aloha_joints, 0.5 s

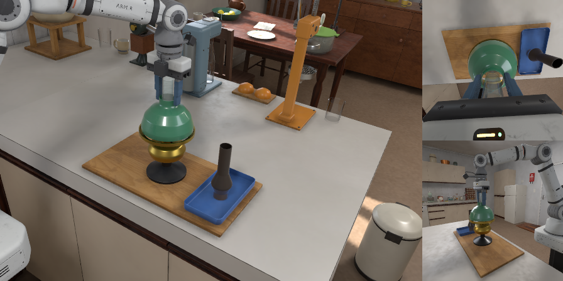R joints 24 22 83 0 75 -24, 563 -228 266, -1 0 -100, 0 -100 0, 49. Torso joints 521. Base. Camera -213 -781 734, 75 39 -53, 51 -86 8
[0.423, 0.386, 1.444, -0.004, 1.318, -0.426, 0.44, 0.521, 0.000, 0.000, 0.000]

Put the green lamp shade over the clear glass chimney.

[0.424, 0.390, 1.467, -0.004, 1.292, -0.427, 0.37, 0.521, 0.000, 0.000, 0.000]
